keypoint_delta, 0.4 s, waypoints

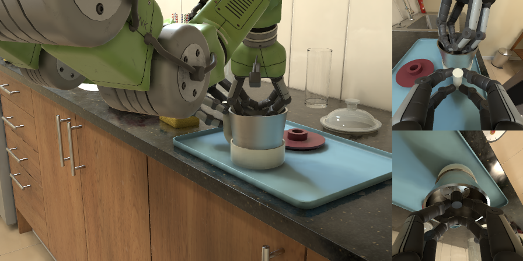R 111 237 858, 6 93 37, -99 0 16, 18, tips 18 -18 145, 18 16 145, -18 4 142, -18 -4 142. L 56 260 922, 48 50 -72, -83 0 -56, 7, tips 18 11 145, 18 -11 146, -18 -11 146, -18 10 146. Base. Camera 333, 0 30 95, 100 1 0

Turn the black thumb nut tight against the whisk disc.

R500499501489502499519502495t500542471i500445449m500454454r500545454 L499500502506499503495499495t500492496i501512495m501509496r501491496 B500500500
